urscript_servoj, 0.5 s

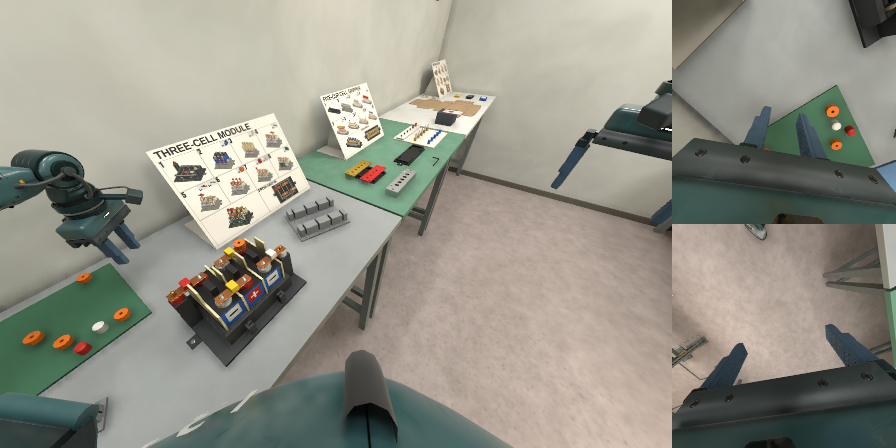R joints 122 63 -102 89 -76 107 -108, 451 -387 297, -1 -1 -100, 71 70 -1, 110. L joints 99 82 -104 88 -88 85 -72, 411 524 108, 0 -1 -100, -97 -22 0, 37. Torso joints 411. Base. Camera 113 8 497, 75 8 -66, 10 -99 0
servoj([2.1251, 1.0980, -1.7848, 1.5514, -1.3269, 1.8647, -1.8854]) # right
rq_move(0) # right
servoj([1.7245, 1.4374, -1.8069, 1.5321, -1.5358, 1.4822, -1.2548]) # left
rq_move(170) # left
set_torso([0.411])
set_base([0.000, 0.000, 0.0000])

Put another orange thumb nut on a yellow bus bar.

servoj([2.1227, 1.0994, -1.7859, 1.5544, -1.3283, 1.8617, -1.8845]) # right
servoj([1.6057, 1.4064, -1.8214, 1.0718, -1.4554, 1.3807, -0.9398]) # left
set_torso([0.412])
set_base([0.000, 0.000, -0.0001])
